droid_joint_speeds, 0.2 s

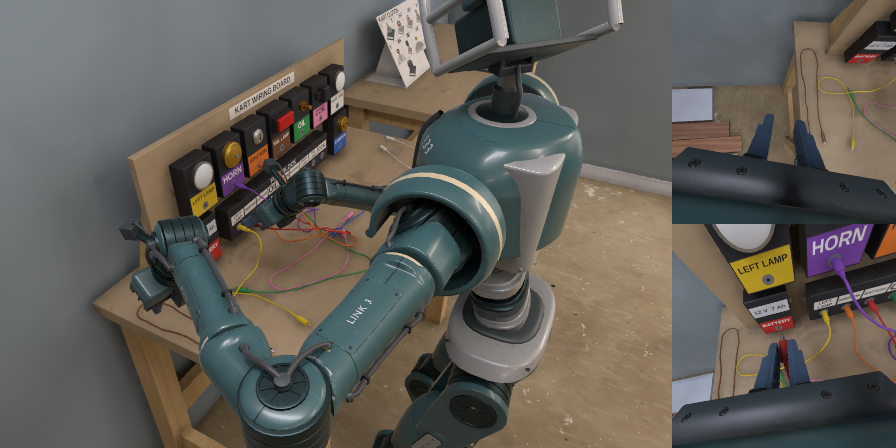R joints 33 0 -52 99 -13 -88 52, 529 25 191, 77 1 -64, -1 -100 -2, 12. L joints 48 87 -47 121 79 -64 20, 444 367 273, 48 -12 -87, -25 -97 0, 28. Torso joints 457. Base. Camera -104 771 882, 39 -71 -59, -88 -48 -1

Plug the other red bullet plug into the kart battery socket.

[0.00, 0.00, 0.00, 0.00, 0.00, 0.00, 0.00, 1.00, 0.00, 0.00, 0.00, 0.00, 0.00, 0.00, 0.00, 0.75, 0.000, 0.000, 0.000, 0.00]
